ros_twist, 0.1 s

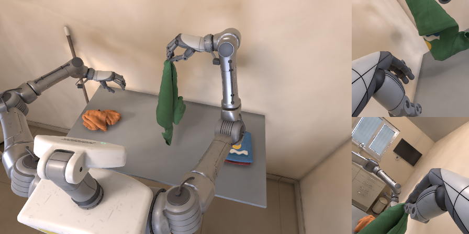R 623 -82 568, 1 57 -82, 1 82 57, 0, tips 19 50 131, 19 62 136, 6 58 135, -11 55 132. L 706 253 243, 13 -40 -91, -28 86 -42, 53, tips 13 -16 134, 25 -85 135, 7 -85 136, -11 -86 131. Base. Camera -73 -248 1104, 60 13 -79, 22 -98 1

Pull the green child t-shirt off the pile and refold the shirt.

right_twist: {linear: {x: -0.021, y: 0.005, z: 0.006}, angular: {x: 0.00, y: 0.00, z: 0.44}}
right_gripper: {position: 0.000}
right_thumb: {thumb_x: 0.000, thumb_y: 0.000, thumb_z: 0.000}
right_index: {index_x: 0.000, index_y: 0.000, index_z: 0.000}
right_middle: {middle_x: 0.000, middle_y: 0.000, middle_z: 0.000}
right_ring: {ring_x: 0.000, ring_y: 0.000, ring_z: 0.000}
left_twist: {linear: {x: 0.000, y: 0.000, z: 0.000}, angular: {x: 0.00, y: 0.00, z: 0.00}}
left_gripper: {position: 0.053}
left_thumb: {thumb_x: 0.000, thumb_y: 0.000, thumb_z: 0.000}
left_index: {index_x: 0.000, index_y: 0.000, index_z: 0.000}
left_middle: {middle_x: 0.000, middle_y: 0.000, middle_z: 0.000}
left_ring: {ring_x: 0.000, ring_y: 0.000, ring_z: 0.000}
cmd_vel: {linear: {x: 0.000, y: 0.000}, angular: {z: 0.00}}
